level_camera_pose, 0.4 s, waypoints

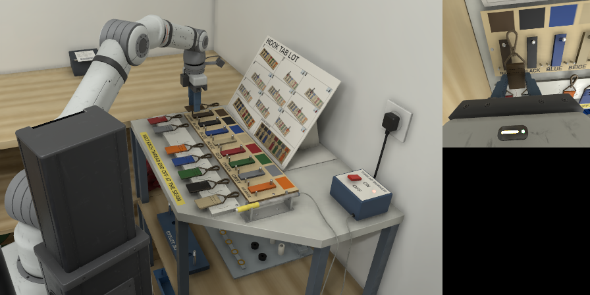R -71 665 1326, -1 100 -2, 40 -1 -92, 38. Base. Camera 1533, 2 53 85, 100 -3 0
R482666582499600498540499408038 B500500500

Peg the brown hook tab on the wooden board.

R486670589500600499540499408029
